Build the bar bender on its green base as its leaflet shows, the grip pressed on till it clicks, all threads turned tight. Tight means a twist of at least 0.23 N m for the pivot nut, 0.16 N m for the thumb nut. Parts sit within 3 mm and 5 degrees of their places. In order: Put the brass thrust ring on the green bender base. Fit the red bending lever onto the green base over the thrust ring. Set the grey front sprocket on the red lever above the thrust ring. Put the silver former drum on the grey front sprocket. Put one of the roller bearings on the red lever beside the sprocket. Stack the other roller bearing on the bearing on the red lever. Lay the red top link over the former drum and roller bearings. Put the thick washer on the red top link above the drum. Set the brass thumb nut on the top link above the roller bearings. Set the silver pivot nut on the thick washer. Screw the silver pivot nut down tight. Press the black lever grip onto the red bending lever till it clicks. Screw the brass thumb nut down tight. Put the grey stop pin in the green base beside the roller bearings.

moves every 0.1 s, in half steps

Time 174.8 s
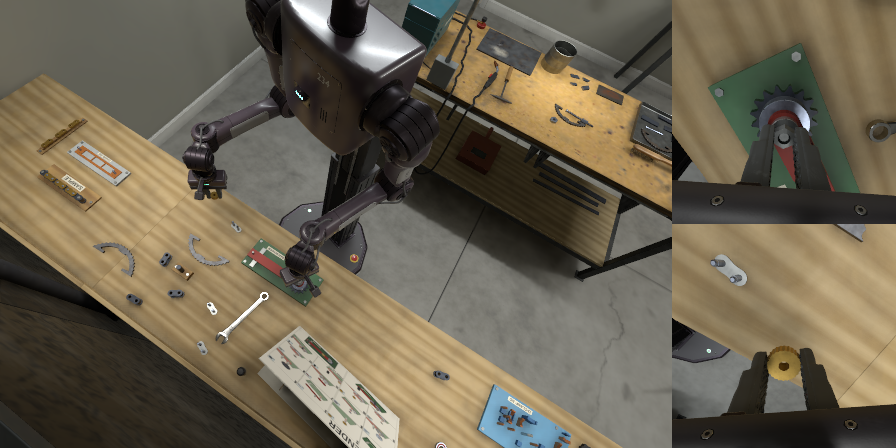C564 R427764395500600500400500492026e487705455 L503772325500600500407500463016e568703382

L502500501500616500500
L500500500502614501500
L500500500500614500500
L500500500500616500500
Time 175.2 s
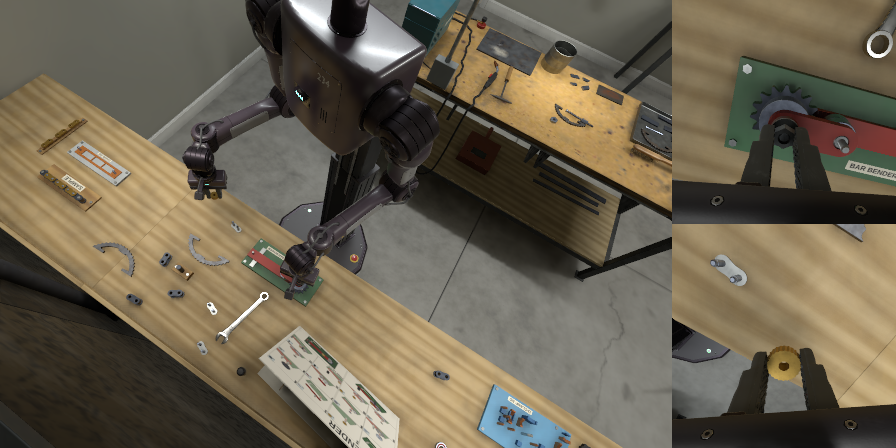C564 R427764395500600500400500492026e487705455 L503772325500600500412500548016e572702381

L500500500502616501500
L500500500502614501500
L500500500500616500500
L497500501499616502500
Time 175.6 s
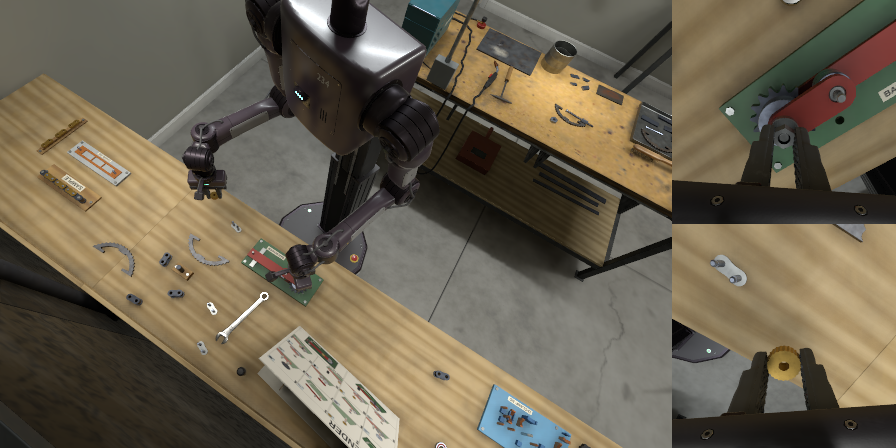C564 R426764395500600500400500492026e487705455 L503772325501600500482500598016e572702379

L497500501501614503500
L497500501502614501500
L499500502500616500500e492506465
L499500502500616500500
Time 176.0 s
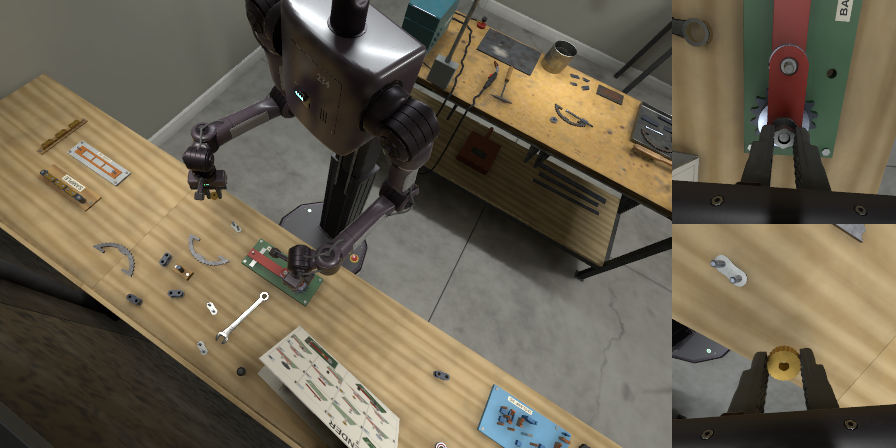C564 R426764395500600500400500492026e487705455 L503772324501600500564500577016e572703374

L499500502502612501500
L498500504502590501500
L498500504500564500510
L498500504500534500509
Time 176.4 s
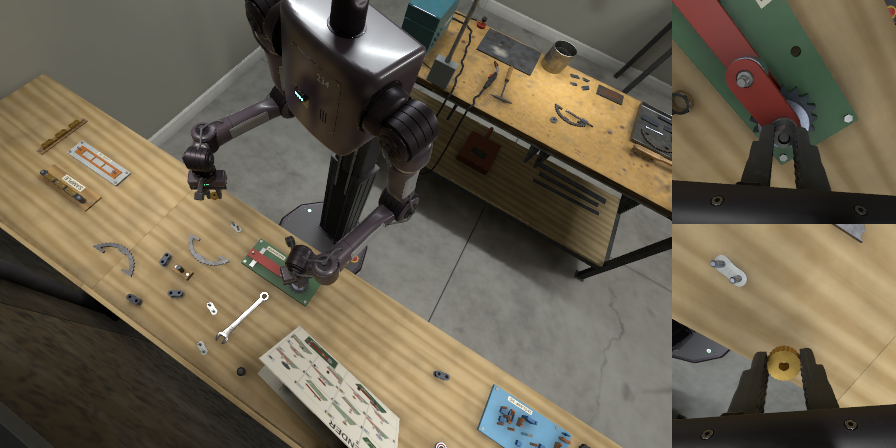C564 R427764395500600500400500492026e487705455 L503772324501600500596499526016e571704367

hold
L500500504500502500500
hold
L500498500500498500500
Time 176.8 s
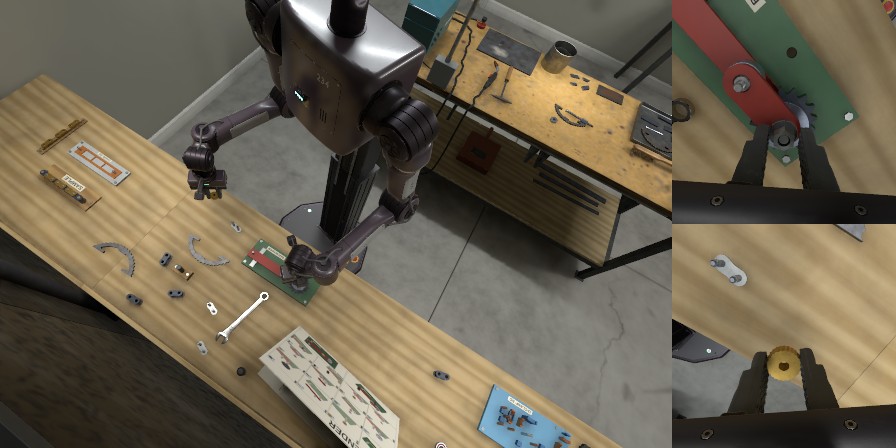C564 R426764395500600500400500492026e487705455 L503772325501600500597499524025e571704366

L500498500
hold
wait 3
L504498502
hold
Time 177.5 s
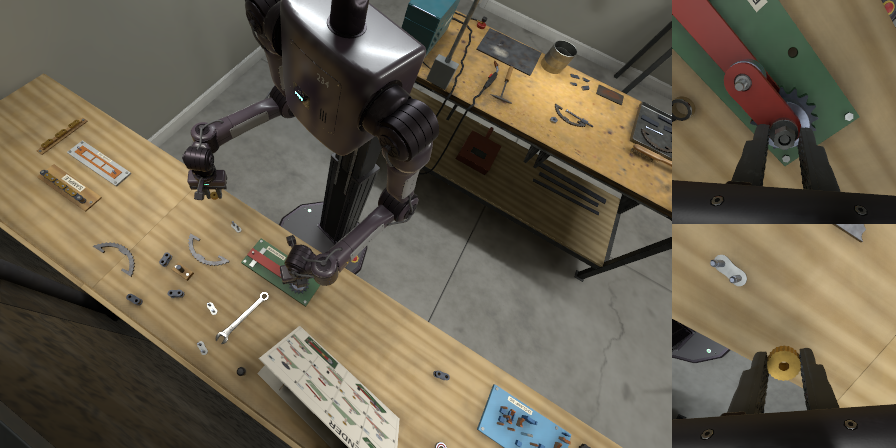C564 R426764395500600500400500492026e487705455 L503772325501600500597499525025e571704367

hold
hold
L500500500500454500500
L500500500500406500500
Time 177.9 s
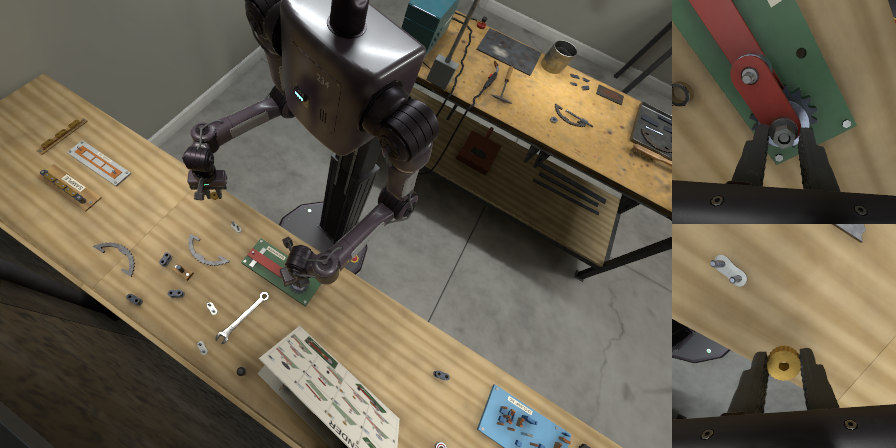C564 R426764395500600500400500492026e487705455 L503772324501600501588499547025e571704368

L501498503500390500500
L503498504498390499500
L502498501498392499500
L500498500498392499500
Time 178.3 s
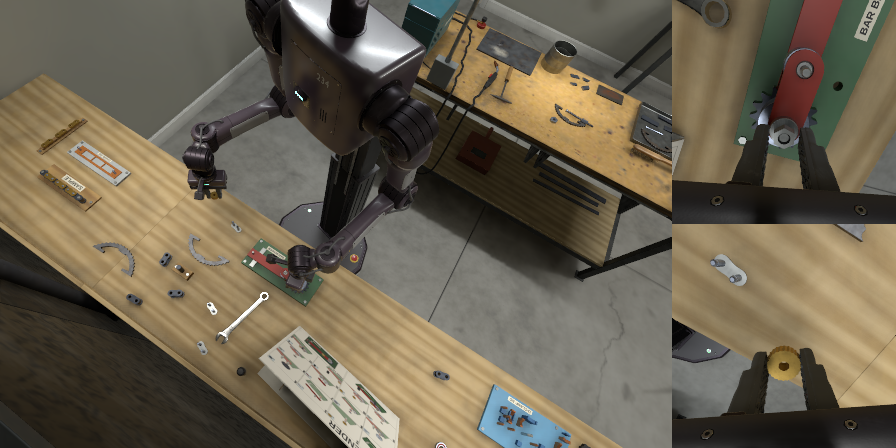C564 R426764395500600500400500492026e487705455 L503772324500600501524499597025e571703376

L501500503498392499500
L502500501497390501500
L502498501499390502500
L502498501500392500500
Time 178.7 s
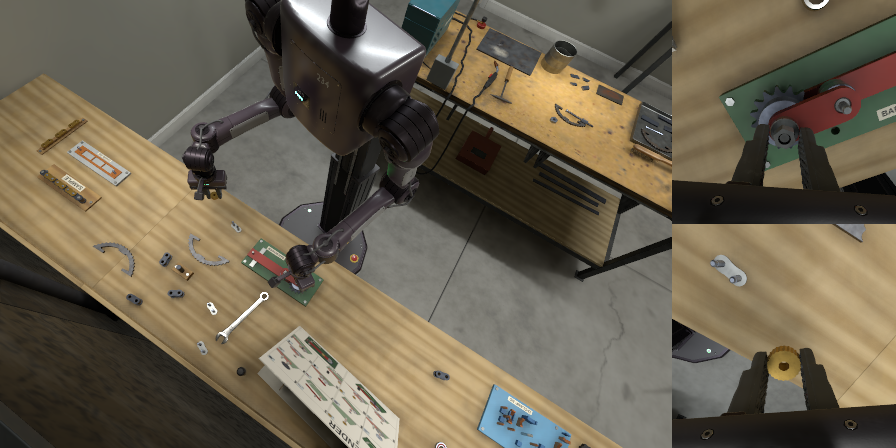C564 R426764395500600500400500492026e487705455 L503772325500600501444499583025e572703380

L501500503500392500500
L502500501498390499500
L502498501498390499500
L500498500500392500500
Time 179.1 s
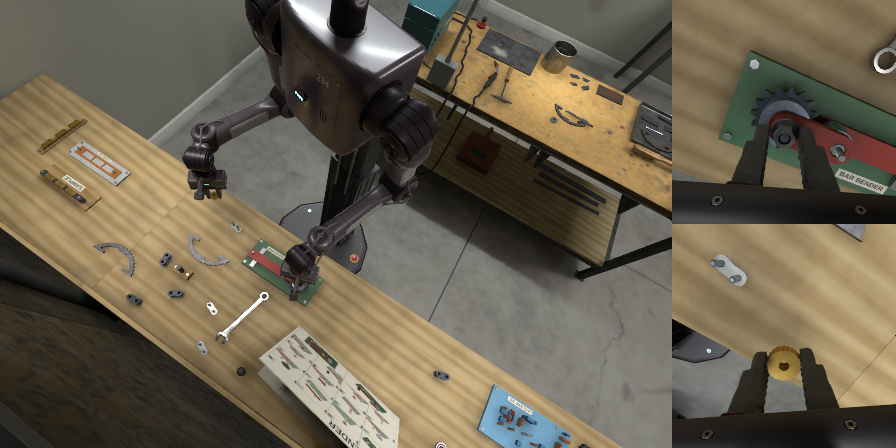C564 R426764395500600500400500492026e487705455 L503772325500600500401500514025e572702382

L500500500500392500500
L502500501500390500500
L502498501498390499500
L502498501498392499500
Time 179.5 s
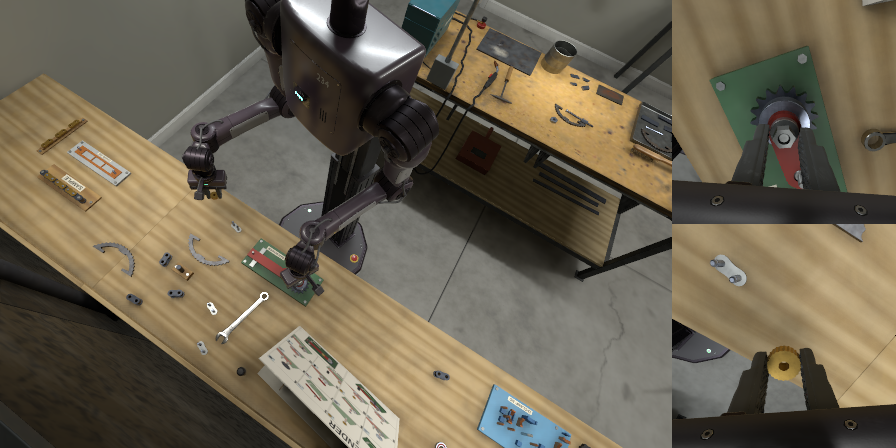C564 R426764395500600500400500492026e487705455 L503772324500600500424500435025e568703382

L502500501500392500500
L502500501500398500483
L502498501500436500500
hold
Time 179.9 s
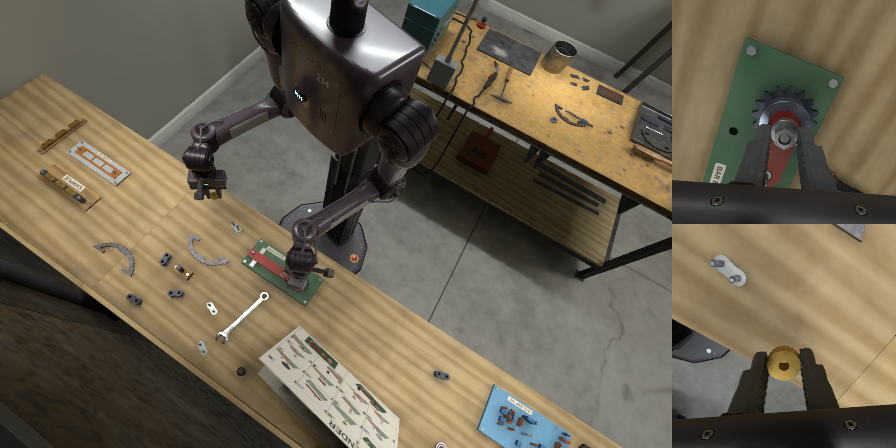C564 R426764395500600500400500492026e487705455 L503772325500600500473500404017e563704383

hold
hold
hold
L502500501501508498500
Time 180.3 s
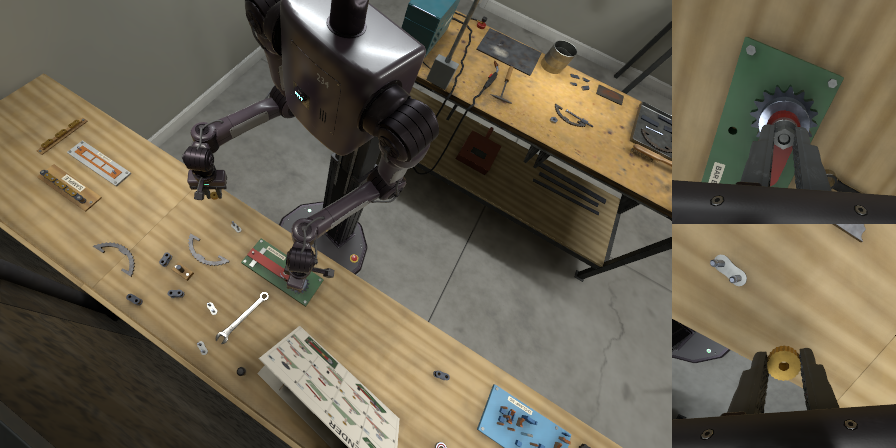C564 R426764395500600500400500492026e487705455 L503772324500600500472500404016e563704383

L502500501500548500500
L502500501500592500500
L502500501500614500500
L502500501500616500500
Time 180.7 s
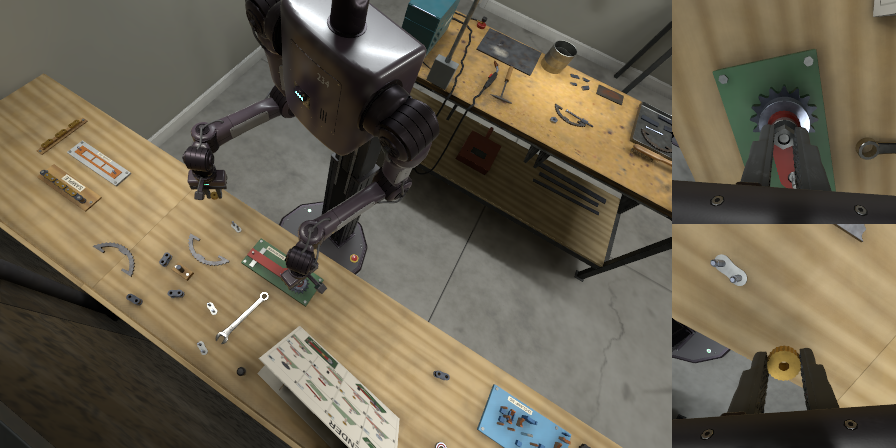C564 R427764395500600500400500492026e487705455 L503772325500600500418500443016e567703382

L502500501500616500500
L502500501500616500500
L502500501500614500500
L502500501500614500500
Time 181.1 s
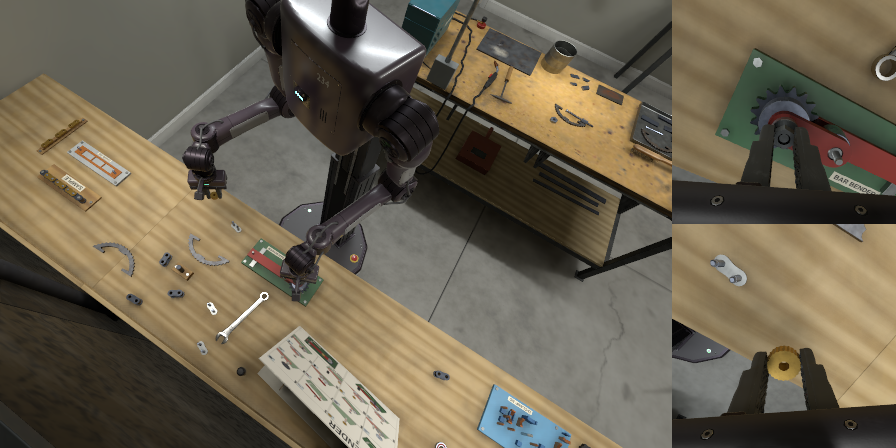C564 R426764395500600500400500492026e487705455 L503772325500600500404500527016e571703382

L502500501500616500500
L502500501500616500500
L502500501500616500500
L502500501502614501500
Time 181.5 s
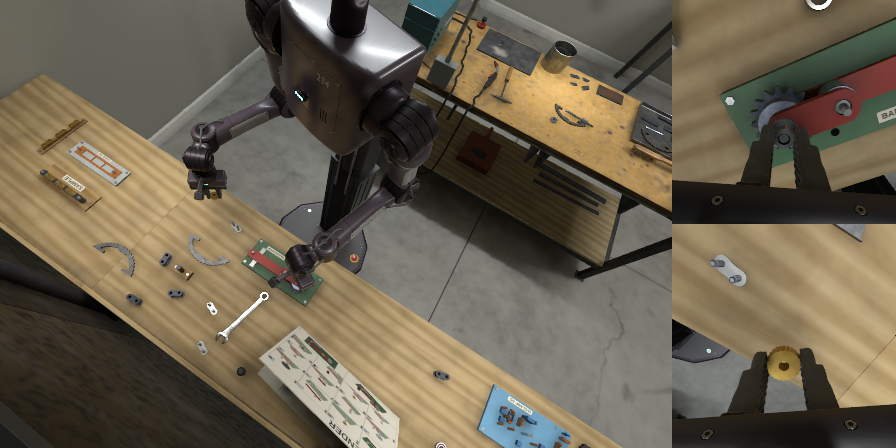C564 R426764395500600500400500492026e487705455 L503772325500600500460500592016e573702380

L502500501502614501500
L502500501500616500500
L502500501500616500500
L501498503500614500500
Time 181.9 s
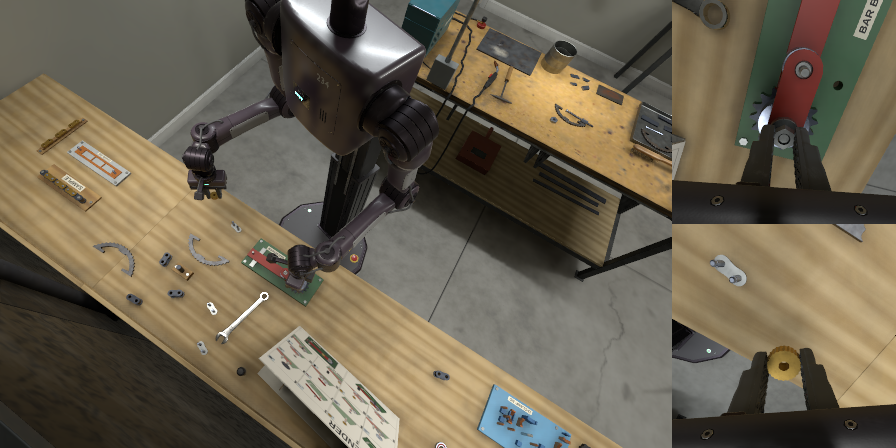C564 R426764395500600500400500492026e487705455 L503772324500600500545500589016e572703376

L501498503500614500500e492504461
L501498503500612500500
L501498503500592500500
L501498503500566500510
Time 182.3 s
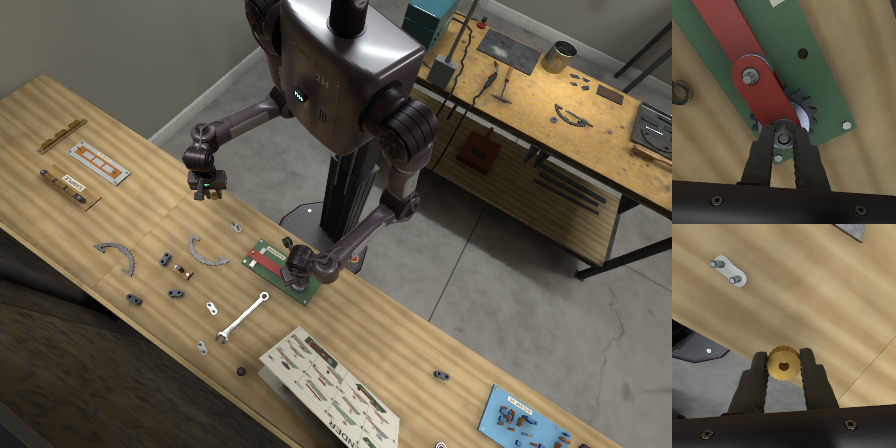C564 R426764395500600500400500492026e487705455 L503773324500600500594500534016e572704368

L501498503500534500509
L501498503500510500500
hold
hold
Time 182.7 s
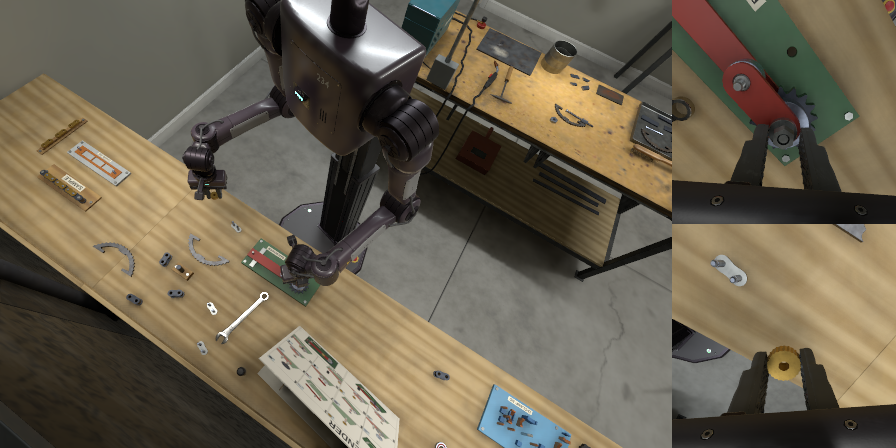C564 R427764395500600500400500492026e487705456 L503772325500600500597500524025e572704365

hold
hold
hold
L502500501500454500500
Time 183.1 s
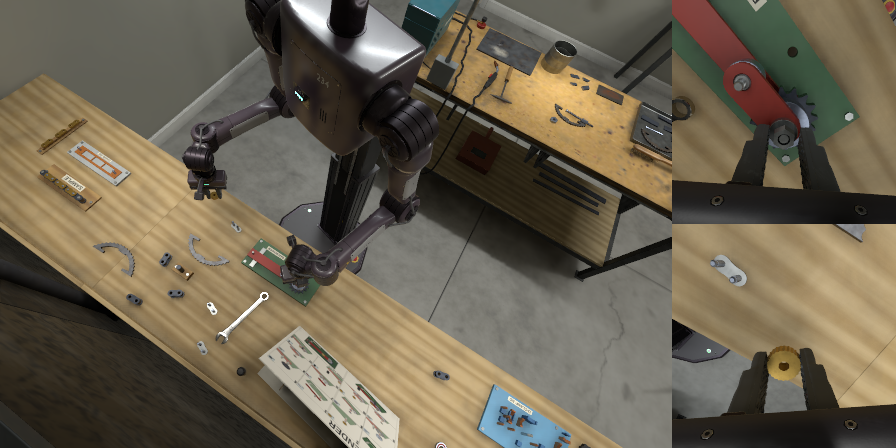C564 R426764395500600500400500492026e487705455 L503772324500600500596500529025e572704365

L502500501500406500500
L501498503500390500500
L501498503500390500500
L501498503500392500500
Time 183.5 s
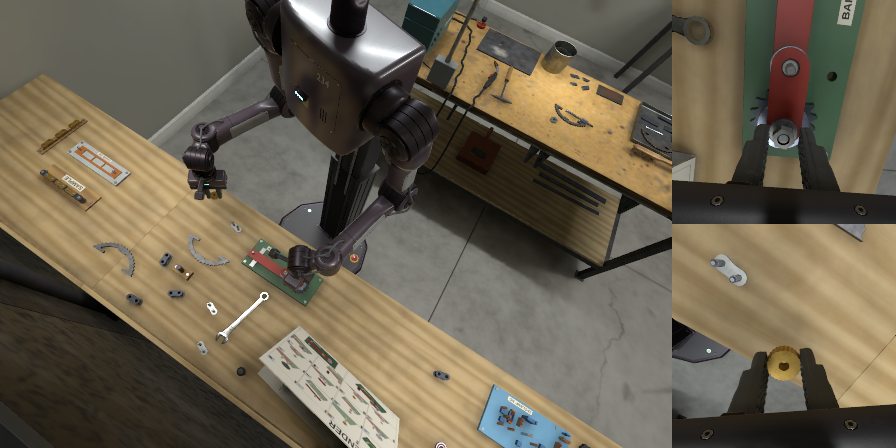C564 R426764395500600500400500492026e487705455 L503773325500600501543499590025e571704374

L502500501498392499500
L502500501498392499500
L502498501498390499500
L502498501500390500500
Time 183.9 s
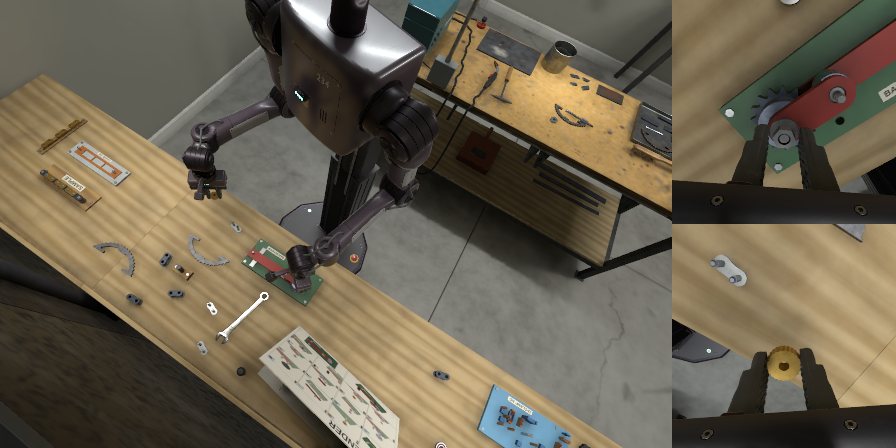C564 R426764395500600500400500492026e487705455 L503772325500600500462500592025e572703379

L502500501500392500500
L500500500498392499500
L500498500498390499500
L502498501498390499500
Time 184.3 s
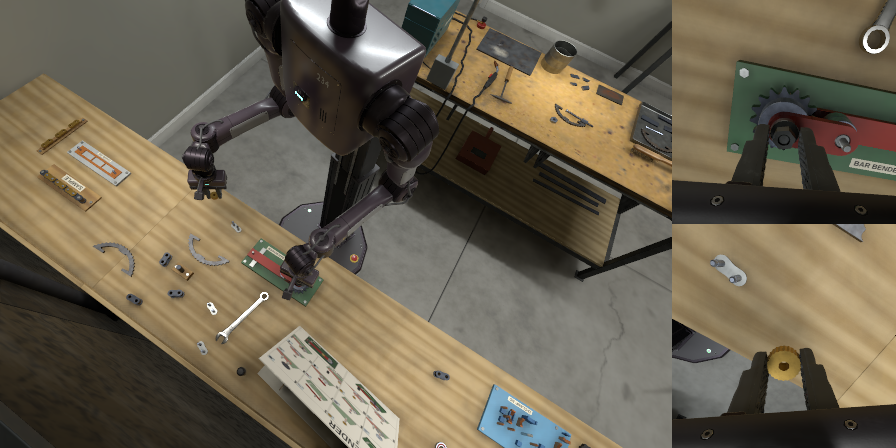C564 R426764395500600500400500492026e487705455 L503772324500600500406500534025e572702381

L501498503500390500500
L502500501500392500500
L502500501498392499500
L502498501498390499500
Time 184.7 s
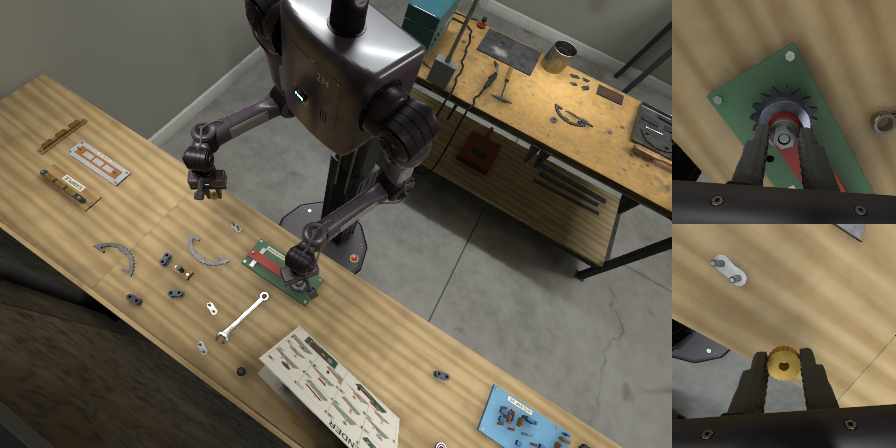C564 R426764395500600500400500492026e487705455 L503773325500600500412500453025e569703382

L502498501500390500500
L502500501500392500500
L502500501498400499483
L502498501498438499500
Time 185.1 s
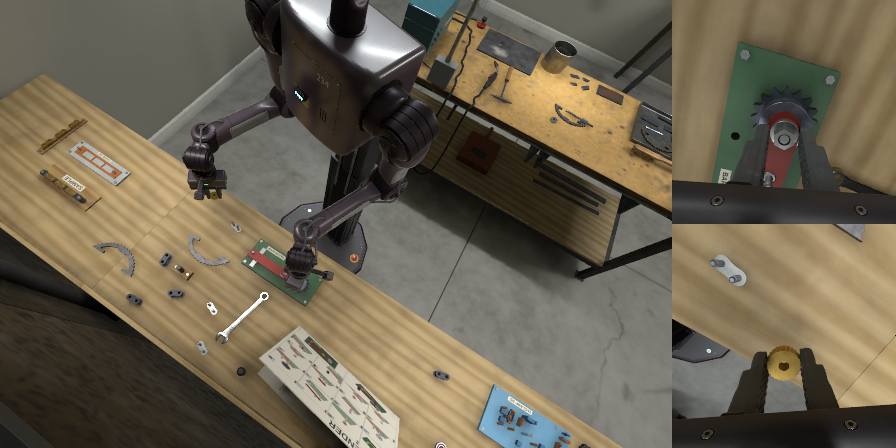C564 R426764395500600500400500492026e487705455 L503773325500600500469500405025e564703383

L502498501500478500500
hold
hold
hold
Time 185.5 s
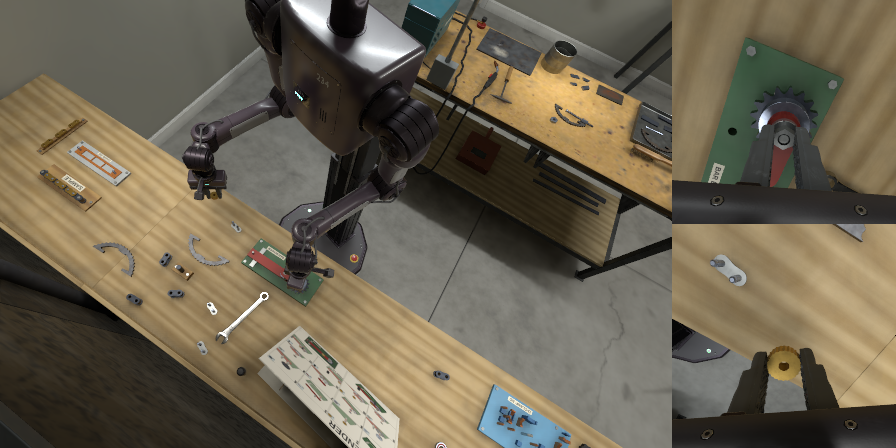C564 R426764395500600500400500492026e487705455 L503772324500600500473500404016e564704383

L502500501500508500500
L502500501500550500500
L502500501500594500500
L502500501500612500500
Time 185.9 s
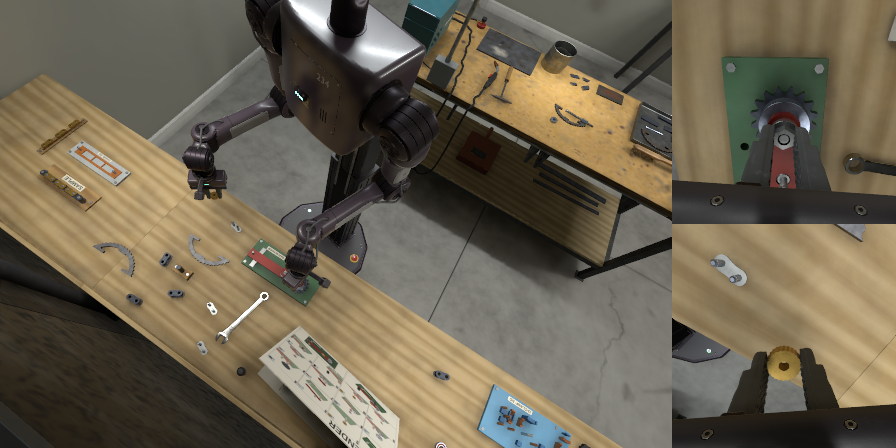C564 R426764395500600500400500492026e487705455 L503773324500600500432500427016e566703382

L502500501500614500500
L502500501500616500500
L502500501500616500500
L502500501500614500500
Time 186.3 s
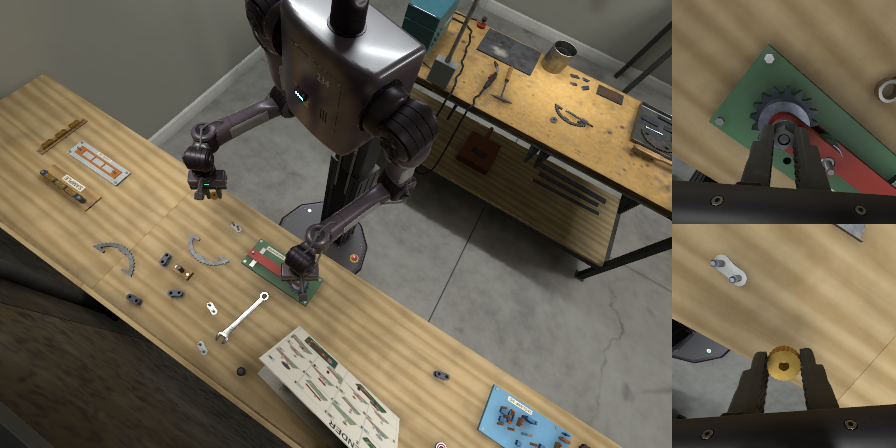C564 R426764395500600500400500492026e487705455 L503773324500600500400500506016e570703382

L502500501500614500500
L502500501500616500500
L502500501500616500500
L502500501500614500500
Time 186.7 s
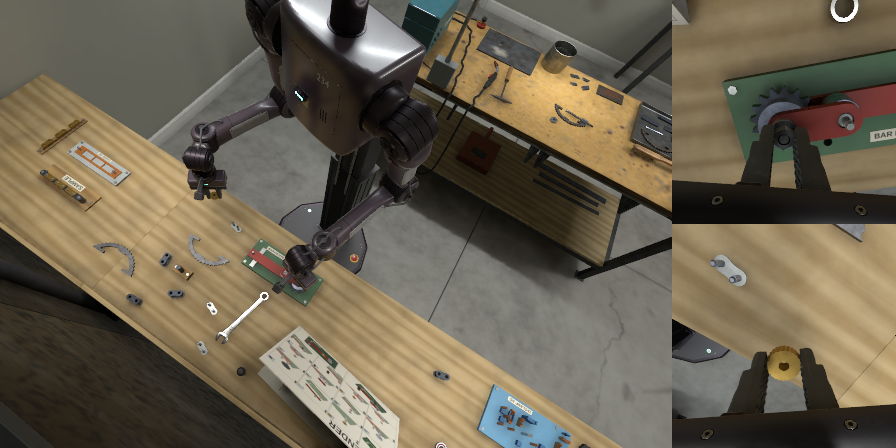C564 R426764395500600500400500492026e487705455 L503773324500600500441500581016e572702381

L502500501500616500500
L502500501500616500500
L502500501500614500500
L502500501500614500500
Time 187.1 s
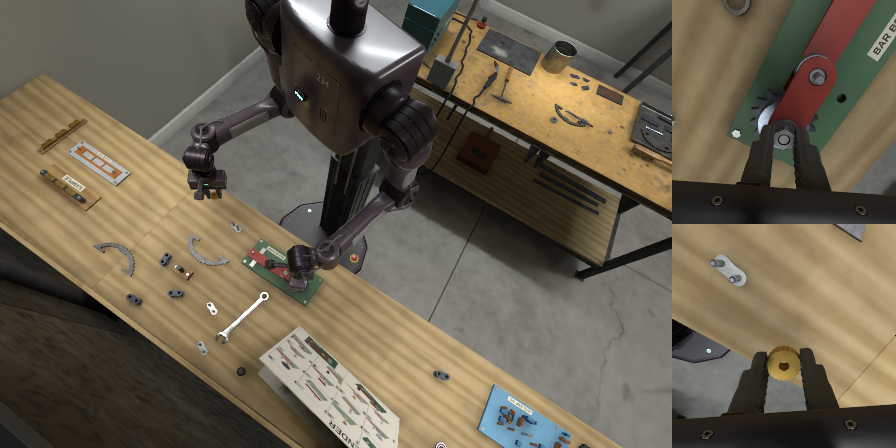C564 R426764395500600500400500492026e487705455 L503773325500600500525500597016e572703377

L502500501500616500500
L502500501500616500500
L502500501500612500500
L502500501500590500500
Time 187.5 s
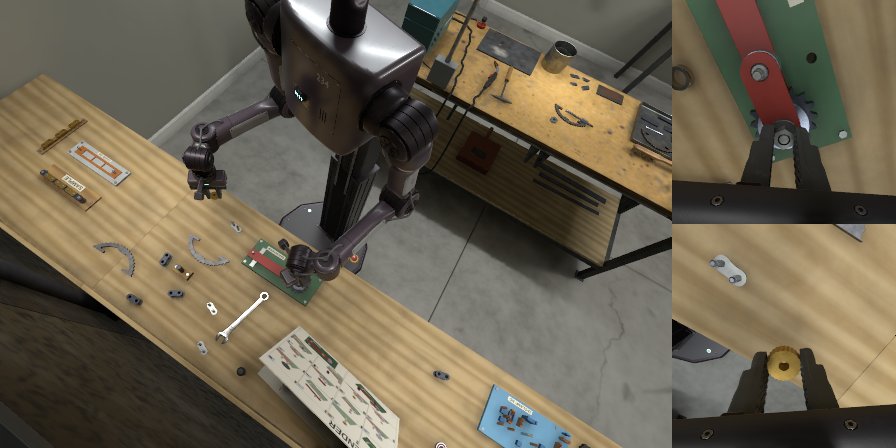C564 R426764395500600500400500492026e487705455 L503773325500600500589500545016e572704370

L502500501502564501510
L502498501502534501509
L502498501500510500500
hold
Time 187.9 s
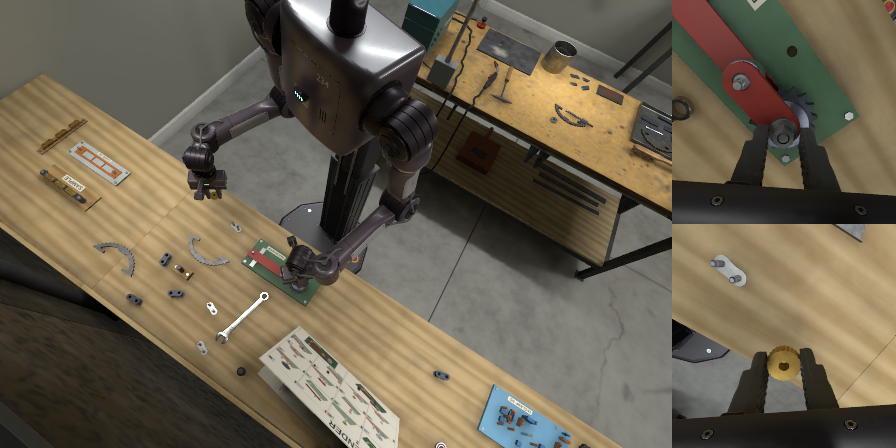C564 R426764395500600500400500492026e487705455 L503773324500600500597500524026e572704366

hold
hold
L499500502500500500500
hold
hold
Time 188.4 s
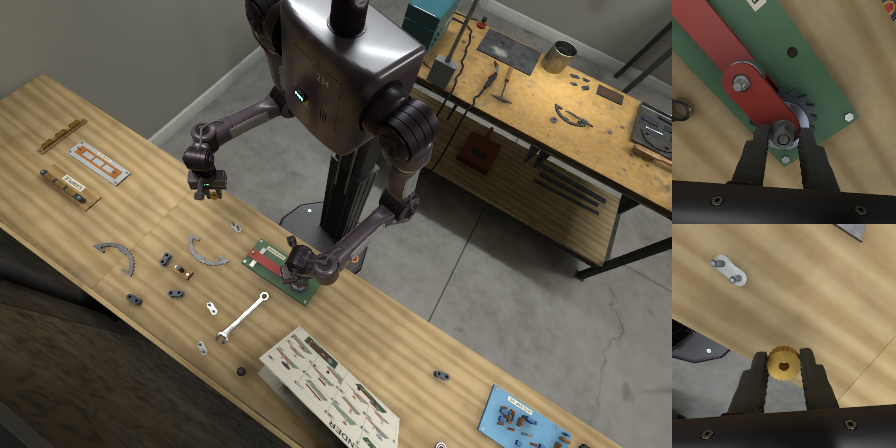C564 R426764395500600500400500492026e487705455 L503773325500600500597500524025e571704366

hold
hold
L502498501500454500500
L502498501500406500500
L501500503500390500500
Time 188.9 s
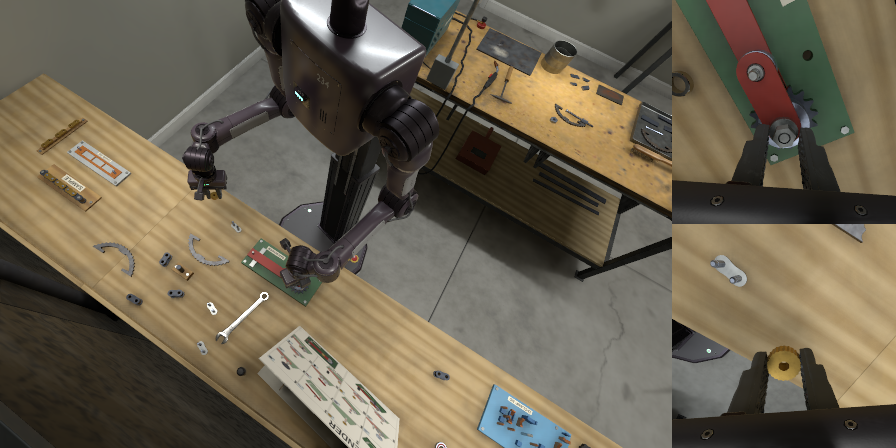C564 R426764395500600500400500492026e487705455 L503773324500600501583499556025e571704371

L501500503498390499500
L502498501498392499500
L502498501498392499500
L501500503500390500500
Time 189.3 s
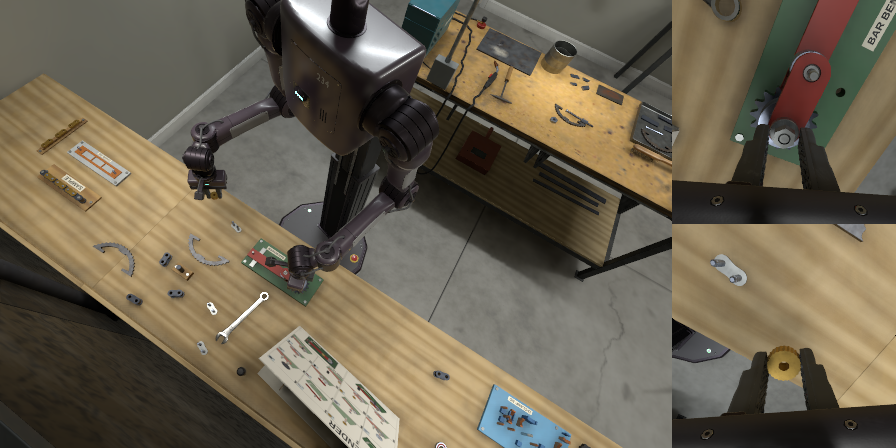C564 R426764395500600500400500492026e487705455 L503773325500600500514500599025e572703377

L502500501500390500500
L502498501498392499500
L502498501498392499500
L502498501498392499500
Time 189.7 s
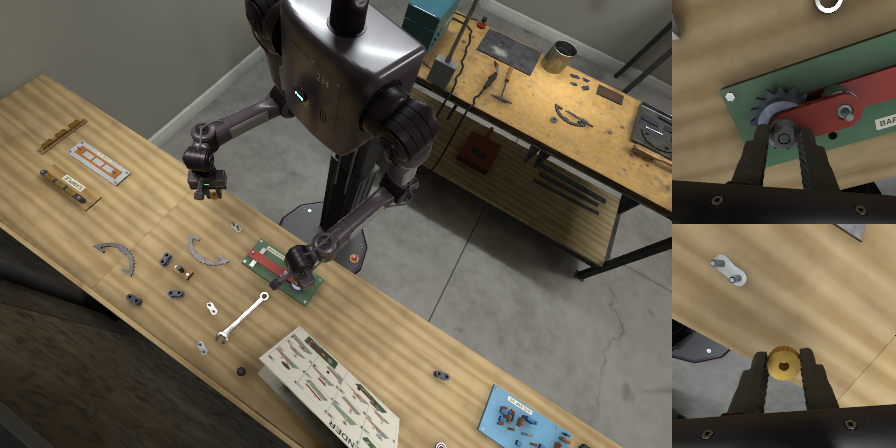C564 R426764395500600500400500492026e487705455 L503773324500600500436500577025e572702381

L500500500500390500500
L502500501500390500500
L502498501498390499500
L502498501498392499500
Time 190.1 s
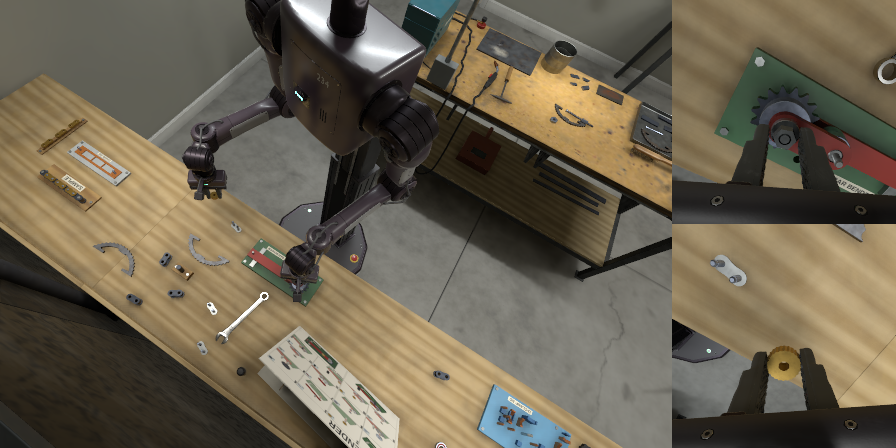C564 R426764395500600500400500492026e487705455 L503773325500600500400500503025e571703382

L502500501500392500500
L499500502500390500500
L500498500498390499500
L502498501498390499500
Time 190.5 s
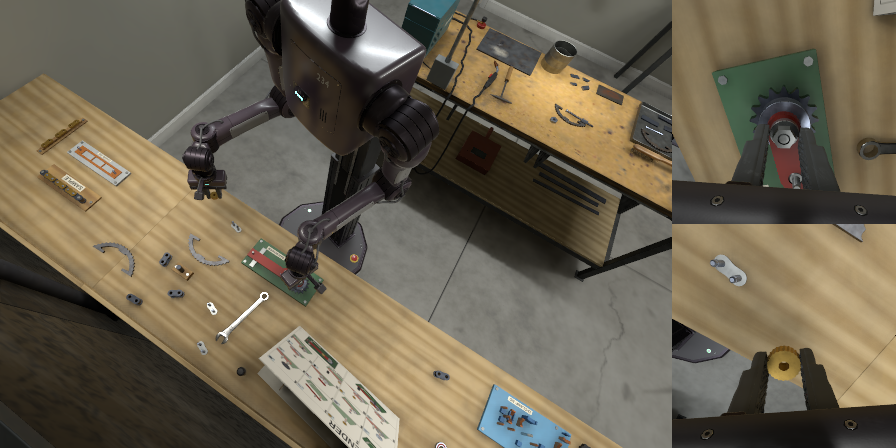C564 R426764395500600500400500492026e487705455 L503773325500600500431500428025e567703382

L502500501500398500483
L502500501500438500500
hold
hold
